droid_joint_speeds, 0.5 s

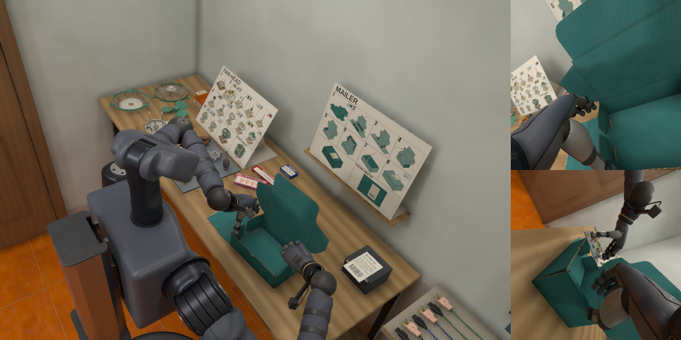R joints 23 44 -30 112 92 -54 -81, 484 -100 94, 48 39 -79, -23 92 32, 30, tips 13 24 124, 20 70 125, 4 68 125, -13 69 121, -29 72 110. L joints 84 36 -103 134 35 -99 122, 445 109 113, 15 -7 -99, -93 -36 -11, 96, tips 15 18 120, 21 -98 125, 4 -100 125, -13 -100 122, -28 -100 105. Torso joints 674. Base. Camera -190 -647 1211, 49 57 -66, 81 -58 9

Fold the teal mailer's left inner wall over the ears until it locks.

[0.31, -0.10, -0.24, 0.13, -0.53, -0.23, 1.08, 0.68, 0.002, 0.002, 0.002, 0.000, 0.000, 0.000, 0.000, 0.000, 0.000, 0.000, 0.000, 0.000, 0.002, 0.000, 0.000, 0.23, 0.54, -0.07, 0.08, 0.11, 0.66, -0.95, 0.36, 0.000, -0.039, 0.006, 0.000, 0.032, 0.000, 0.000, 0.032, 0.000, 0.000, 0.031, 0.000, 0.000, 0.026, 0.006, 0.005, 0.000, 0.000, 0.000]
